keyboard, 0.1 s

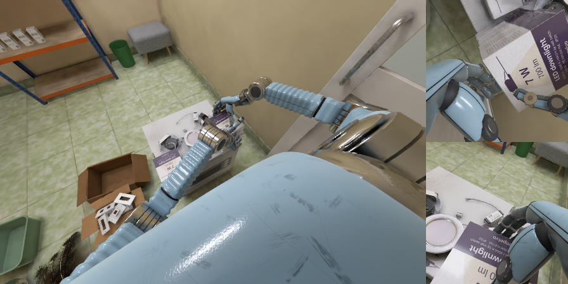R 51 571 447, -7 90 -44, -59 32 74, 108, tips 16 23 126, 25 154 128, 6 154 128, -12 155 122, -28 156 103. L 114 534 359, 71 0 71, 2 -100 -2, 108, tips 16 -23 126, 26 -155 127, 6 -155 127, -11 -156 122, -28 -156 103. Camera 1300, 0 88 48, 100 0 0

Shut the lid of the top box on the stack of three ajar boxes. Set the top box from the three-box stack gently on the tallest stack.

R> a3 r1 w2 L> d2 f1 s3
